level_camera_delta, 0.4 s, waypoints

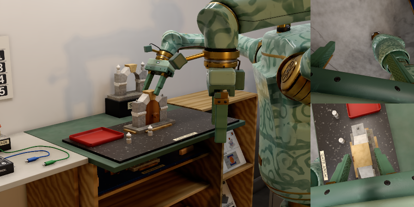R -17 321 1563, -38 84 -39, -72 0 69, 50. L 124 239 808, 0 100 0, 8 0 100, 110. Base. Camera 468, 0 23 97, 100 0 0

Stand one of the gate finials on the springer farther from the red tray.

R505474502500500500500 L499500500 B500500500
